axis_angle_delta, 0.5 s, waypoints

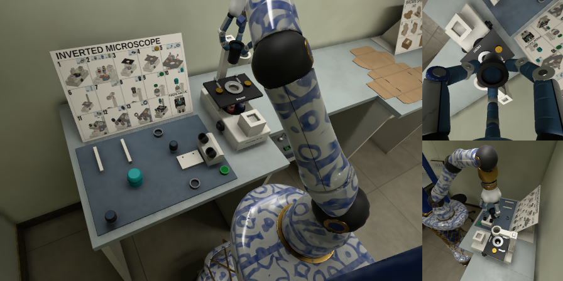R 557 -11 353, 2 0 -100, 94 33 2, 41, tips 0 -29 146, 25 14 146, -25 15 146. Base. Camera 11 409 754, 50 -37 -78, -44 -89 14

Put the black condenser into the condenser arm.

position: 4.0 -6.7 0.3; rotation: 0.03 -1.00 -0.03 1.0; gripper: 2.7; thumb: 0.0 1.5 -0.6; index: -2.1 -1.2 -1.0; middle: 1.9 -1.1 -0.9
base: 0.0 0.0 0.0
